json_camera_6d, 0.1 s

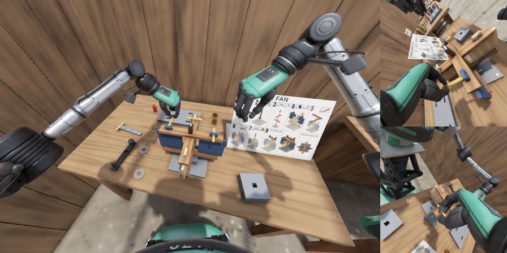R 176 -33 383, 0 69 73, -96 20 -20, 11, tips 15 34 124, 24 60 125, 7 60 125, -10 40 66, -21 39 60. L -76 -47 553, 3 57 82, -99 -10 10, 0, tips 16 -37 124, 17 -57 126, 7 -45 63, -11 -43 56, -22 -42 51. Base. Head -3 41. Camera 591, 1 -69 -73
{"right": {"position": [0.176, -0.033, 0.383], "rotation": [0.284, 0.697, -0.659, -0.959, 0.203, -0.198], "gripper": 0.011, "thumb": [0.015, 0.034, 0.124], "index": [0.024, 0.060, 0.125], "middle": [0.007, 0.060, 0.125], "ring": [-0.010, 0.040, 0.066], "little": [-0.021, 0.039, 0.060]}, "left": {"position": [-0.076, -0.047, 0.553], "rotation": [-0.145, 0.814, -0.563, -0.989, -0.103, 0.105], "gripper": 0.000, "thumb": [0.016, -0.037, 0.124], "index": [0.017, -0.057, 0.126], "middle": [0.007, -0.045, 0.063], "ring": [-0.011, -0.043, 0.056], "little": [-0.022, -0.042, 0.051]}, "base": [0.000, 0.000, 0.000], "head": [-0.059, 0.724]}

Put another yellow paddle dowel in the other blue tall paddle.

{"right": {"position": [0.176, -0.033, 0.383], "rotation": [0.284, 0.697, -0.659, -0.959, 0.203, -0.198], "gripper": 0.011, "thumb": [0.015, 0.033, 0.124], "index": [0.024, 0.060, 0.125], "middle": [0.007, 0.060, 0.125], "ring": [-0.010, 0.040, 0.066], "little": [-0.021, 0.038, 0.060]}, "left": {"position": [-0.077, -0.041, 0.550], "rotation": [-0.137, 0.815, -0.564, -0.990, -0.098, 0.099], "gripper": 0.000, "thumb": [0.016, -0.045, 0.121], "index": [0.018, -0.048, 0.123], "middle": [0.007, -0.046, 0.063], "ring": [-0.011, -0.043, 0.055], "little": [-0.022, -0.041, 0.051]}, "base": [0.000, 0.000, 0.000], "head": [-0.059, 0.724]}
